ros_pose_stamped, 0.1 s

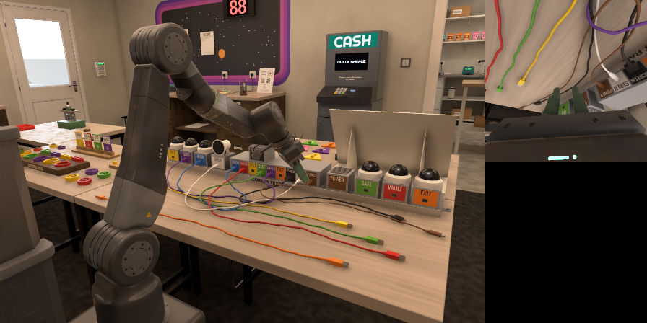R 595 -185 104, 34 -36 -87, 73 69 0, 23. Base. Camera -304 -561 453, 80 53 -29, 55 -84 -3
pose: {position: {x: 0.5949, y: -0.1852, z: 0.1043}, orientation: {x: 0.383, y: 0.887, z: -0.101, w: 0.237}}
gripper: {position: 0.0227}
base: {forward: 0.0000, left: 0.0000, turn_left: 0.000}

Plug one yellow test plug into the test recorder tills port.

pose: {position: {x: 0.5727, y: -0.2374, z: 0.1026}, orientation: {x: 0.494, y: 0.830, z: -0.136, w: 0.220}}
base: {forward: 0.0001, left: 0.0000, turn_left: 0.000}
